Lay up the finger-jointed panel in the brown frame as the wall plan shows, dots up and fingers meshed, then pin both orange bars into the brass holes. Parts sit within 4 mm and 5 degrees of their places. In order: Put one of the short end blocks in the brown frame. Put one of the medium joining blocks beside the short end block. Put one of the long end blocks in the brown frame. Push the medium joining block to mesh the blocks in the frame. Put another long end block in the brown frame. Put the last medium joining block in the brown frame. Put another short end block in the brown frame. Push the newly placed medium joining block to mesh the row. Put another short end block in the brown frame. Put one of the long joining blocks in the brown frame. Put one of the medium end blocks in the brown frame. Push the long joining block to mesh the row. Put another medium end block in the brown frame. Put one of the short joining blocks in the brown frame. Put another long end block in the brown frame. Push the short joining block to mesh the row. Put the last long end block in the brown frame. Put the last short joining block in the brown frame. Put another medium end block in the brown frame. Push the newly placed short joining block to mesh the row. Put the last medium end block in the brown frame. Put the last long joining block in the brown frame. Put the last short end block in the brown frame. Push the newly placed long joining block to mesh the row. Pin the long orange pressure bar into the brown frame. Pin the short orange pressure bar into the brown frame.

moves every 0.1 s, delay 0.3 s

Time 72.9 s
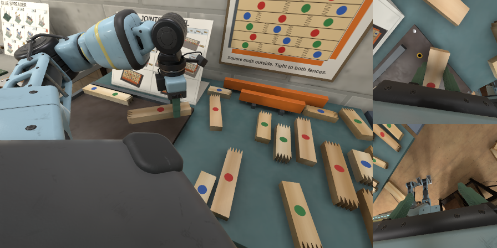C544 R578527188500600500555500416110e555489117 L489583350500600500515500401039e414544348 E557544

L487503519500522501500
L488503518501520500500e493501496
L491502513501515500500
L494501508500509500500
L497500504500504500500
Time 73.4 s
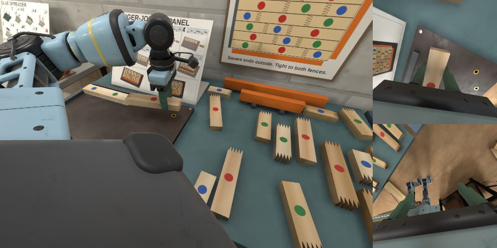C544 R578527188500600500555500416110e555489117 L482585361500600500472500404039e408543345 E557544

hold
hold
hold
hold
L499509500
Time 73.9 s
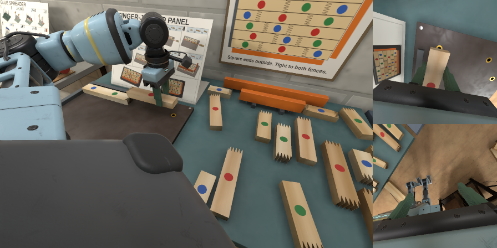C544 R578526188500600500555500416110e555489117 L479585364500600500461500408039e407542344 E557544

L498519500500501501500
L497523500
L496521501
L492513503
L489505504
L489501505
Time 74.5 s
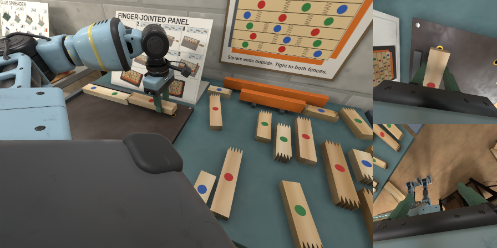C544 R578526188500600500555500416110e555489117 L478593364500600500460499408039e405542343 E557544

L492501503
L496500502
L497500501
L497500501501500500500
hold
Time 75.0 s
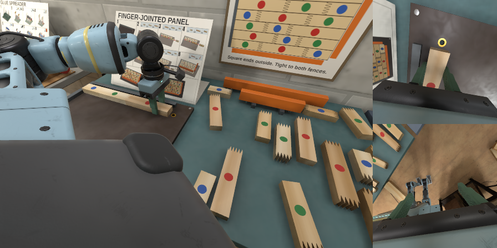C544 R578526188500600500555500416110e554489117 L474595366500600499461500408039e402541341 E557544

hold
L499500500500500500500
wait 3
L500500500
hold
hold
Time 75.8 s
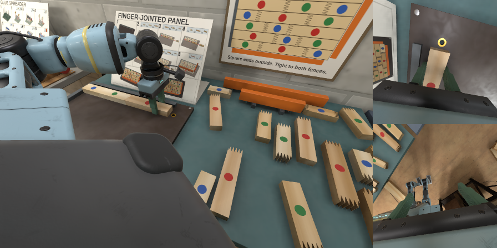C544 R578526188500600500555500416110e555489117 L475595366501600500461500408039e402541340 E557544

hold
L500500500500500500511
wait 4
L499494500
L498484501
L494479501
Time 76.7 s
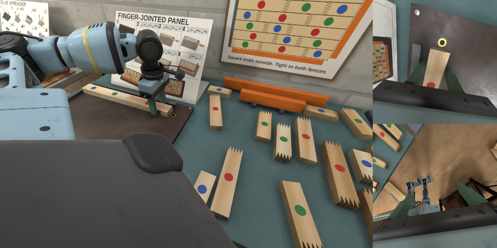C544 R578526188500600500555500416110e555489117 L475595366501600500461500408050e402541341 E557544

L488481501500500501508
L474487500
L459495500
L446499499e465488462
L439501499e464491456
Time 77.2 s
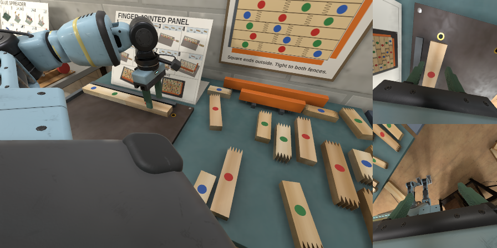C544 R578526188500600500555500416110e554489117 L468586366500600500461500408058e398539337 E557544

L440501499e469493456
L448503499e477494462
L462510500e485499474
L477519500
L490520502500500501500
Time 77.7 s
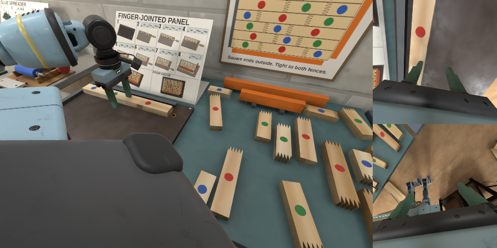C544 R578526188500600500555500416110e555489117 L439587365500600500461500408058e382534315 E557544

L499515505
L503508510
L505503513
L506500512
L505500510
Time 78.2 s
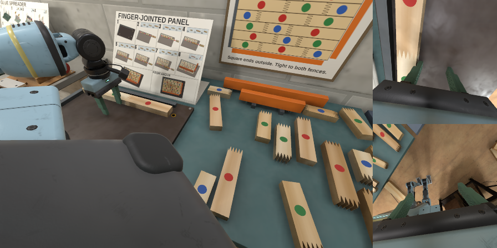C544 R578527188500600500555500416110e555489117 L434595367500600499461500408058e380535314 E557544

L503500506
hold
hold
hold
L500495499
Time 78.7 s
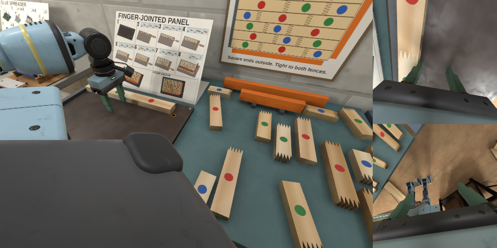C544 R578527188500600500555500416110e555489117 L435595371500600499461499408058e383535317 E557544

L499487497
L500476497e498499496
L502468498501499500497e500499499
L507469497500497500500e502499503
L514475494500494500500e504499507
L528486488500489499500
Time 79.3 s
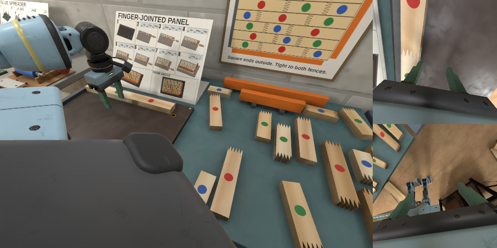C544 R578526188500600500555500416110e555489117 L435588370500600500461500408058e382534316 E557544

L542496482500483499500
L551501477499479500500
L556502473499477500500
L556503471500476499500e527509533
L555503469500475499500e533514536
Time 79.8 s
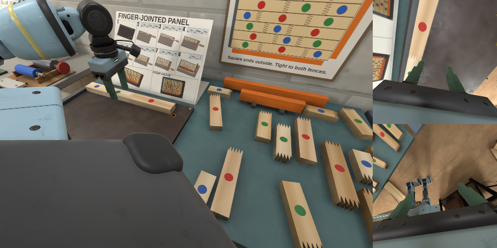C544 R578527188500600500555500416110e555489117 L449579364500600501481501402055e387534324 E557544

L553502468499475499500
L553502467499475499500
L551503465499476500500
L550503463499476500500
L549503460499475499500
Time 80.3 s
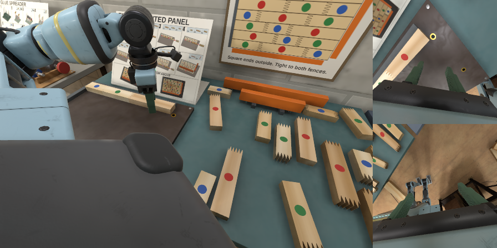C544 R578526188500600500555500416110e555489117 L478580348500600500525500403055e407541344 E557544

L548502459499475499500
L547502457499475500500e570515516
L545502456499476500500e571503508
L543502456500476500500e566492503
L540503457500477500500e563488497
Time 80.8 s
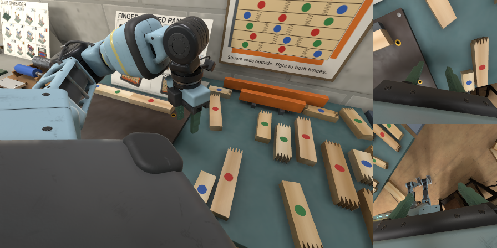C544 R578526188500600500555500416110e555489117 L505581328500600500565500424055e442552357 E557544

L533507465499481500500e549489494
L524512474499486499500e533495494
L513516486499492499500e515503497
L505518494499496499500e505507498
L501512499
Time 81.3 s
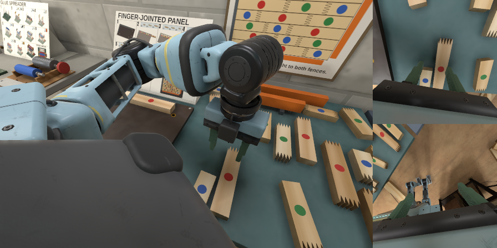C544 R578526188500600500555500416110e554489117 L525584307499600500589501455055e472548356 E557544

L500504500500500500500
L500500500
hold
hold
L499510502
